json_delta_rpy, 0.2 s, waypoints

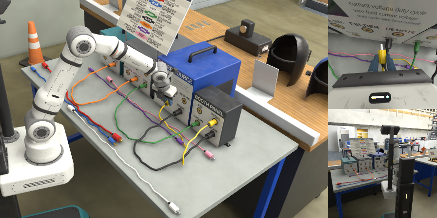R 654 51 141, 35 21 -91, 54 -84 1, 21. Base. Camera 36 -1289 1162, 33 74 -59, 93 -36 7

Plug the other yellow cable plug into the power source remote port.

{"arm": {"position": {"x": 7.6, "y": -21.8, "z": 5.8}, "rotation": {"roll": 0.0, "pitch": 0.0, "yaw": -9.0}, "grip": 0.01}}
